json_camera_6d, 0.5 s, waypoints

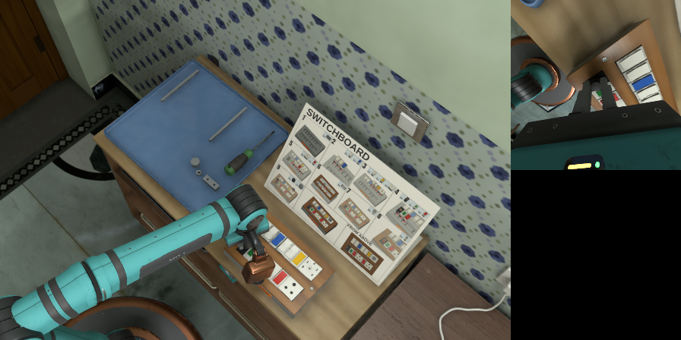R -26 188 1520, -1 47 88, 91 -35 20, 18. Camera 1500, 0 -47 -88
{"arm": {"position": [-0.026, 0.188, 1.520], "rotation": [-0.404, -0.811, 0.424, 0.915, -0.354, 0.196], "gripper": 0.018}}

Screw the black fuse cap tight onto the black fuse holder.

{"arm": {"position": [-0.025, 0.190, 1.518], "rotation": [0.672, -0.650, 0.354, 0.740, 0.594, -0.315], "gripper": 0.000}}
